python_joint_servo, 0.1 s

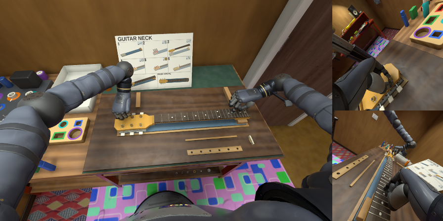R joints 43 61 -54 59 132 -86 -102, 468 -397 930, -7 34 -94, 9 94 33, 0, tips 21 44 80, 17 51 125, 6 43 75, -10 40 66, -22 39 60. L joints 73 11 -92 51 93 -110 -159, 527 133 922, 0 0 -100, 93 -37 0, 2, tips 16 -35 124, 16 -57 125, 7 -45 63, -10 -43 56, -22 -42 51. Torso joints 790. Base. Head -9 54. Camera 121 -12 1493, 58 -9 -81, -16 -99 0
right.servo_j([0.747, 1.065, -0.946, 1.027, 2.295, -1.509, -1.772])
right.gripper.move(0.000)
right.move_thumb(0.021, 0.044, 0.080)
right.move_index(0.017, 0.051, 0.125)
right.move_middle(0.006, 0.043, 0.075)
right.move_ring(-0.010, 0.040, 0.066)
right.move_little(-0.022, 0.039, 0.060)
left.servo_j([1.279, 0.191, -1.607, 0.897, 1.629, -1.926, -2.772])
left.gripper.move(0.002)
left.move_thumb(0.016, -0.035, 0.124)
left.move_index(0.016, -0.057, 0.125)
left.move_middle(0.007, -0.045, 0.063)
left.move_ring(-0.010, -0.043, 0.056)
left.move_little(-0.022, -0.042, 0.051)
torso.move(0.790)
base.move(0.000, 0.000, 0.000)
head.move(-0.157, 0.943)

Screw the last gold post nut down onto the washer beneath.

right.servo_j([0.748, 1.061, -0.948, 1.021, 2.292, -1.509, -1.772])
right.move_index(0.016, 0.055, 0.126)
right.move_little(-0.023, 0.038, 0.061)
left.servo_j([1.302, 0.173, -1.670, 0.937, 1.575, -1.933, -2.921])
left.gripper.move(0.000)
left.move_thumb(0.015, -0.040, 0.122)
left.move_index(0.017, -0.052, 0.123)
left.move_middle(0.007, -0.045, 0.062)
